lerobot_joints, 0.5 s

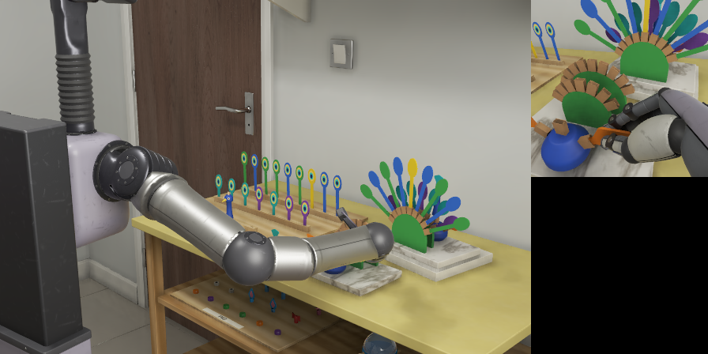R joints 151 112 26 87 -56 -49 -4, 456 -401 73, 19 74 -64, 97 -24 1, 0, tips 13 35 104, 21 45 106, 5 46 105, -9 36 47. Torso joints 729. Base. Camera -810 -1106 660, 77 58 -27, 60 -80 -1
{"j1.pos": 151.4, "j2.pos": 111.5, "j3.pos": 26.5, "j4.pos": 86.5, "j5.pos": -55.7, "j6.pos": -48.5, "j7.pos": -4.5, "grip.pos": 0, "thumb_x.pos": 13.2, "thumb_y.pos": 35.2, "thumb_z.pos": 104.3, "index_x.pos": 20.6, "index_y.pos": 45.1, "index_z.pos": 105.6, "middle_x.pos": 5.5, "middle_y.pos": 45.7, "middle_z.pos": 104.7, "ring_x.pos": -8.6, "ring_y.pos": 36.5, "ring_z.pos": 47.1, "t1.pos": 729.2, "forward.pos": 0.0, "left.pos": 0.0, "turn_left.pos": 0.0}

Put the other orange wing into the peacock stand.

{"j1.pos": 149.3, "j2.pos": 110.0, "j3.pos": 32.1, "j4.pos": 85.6, "j5.pos": -55.5, "j6.pos": -52.2, "j7.pos": -3.0, "grip.pos": 17, "thumb_x.pos": 13.1, "thumb_y.pos": 26.2, "thumb_z.pos": 104.5, "index_x.pos": 20.1, "index_y.pos": 51.8, "index_z.pos": 105.7, "middle_x.pos": 5.6, "middle_y.pos": 51.9, "middle_z.pos": 104.9, "ring_x.pos": -8.6, "ring_y.pos": 35.0, "ring_z.pos": 51.1, "t1.pos": 729.2, "forward.pos": 0.0, "left.pos": 0.0, "turn_left.pos": 0.0}
